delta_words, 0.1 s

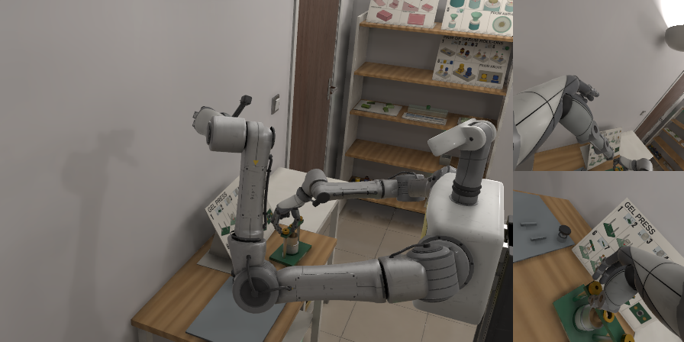R 144 1099 1725, 2 100 2, -100 2 2, 32, tips 15 26 134, 26 74 135, 7 74 134, -11 45 62. L -63 485 1258, 39 45 80, 85 16 -50, 104, tips 9 10 133, 25 -112 135, 7 -113 135, -11 -113 131. Base. Camera 1252, 1 44 90, 100 -3 0

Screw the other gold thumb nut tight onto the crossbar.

R up 2 away 2 tipnear 1 ccw 28 open 1t500500500i500501500m500500500r500498507 L right 0 tipaway 0 B500500500
